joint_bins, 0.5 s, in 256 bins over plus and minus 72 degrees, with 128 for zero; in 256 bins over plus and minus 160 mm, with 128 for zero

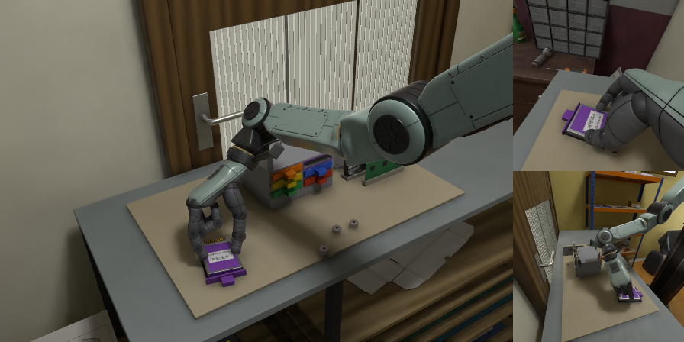R joints -23 41 37 48 -86 -65, 533 384 40, -45 7 -89, 1 100 7, 26, tips 20 26 149, 20 88 150, 8 53 76, -13 51 68. Torso joints 787. Base. Camera -178 491 654, 82 -22 -53, -29 -95 -6

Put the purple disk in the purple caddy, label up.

126 129 128 122 129 132 24 128 128 128 128 128 128 128 128 128 128 128 128 128 128 128 128
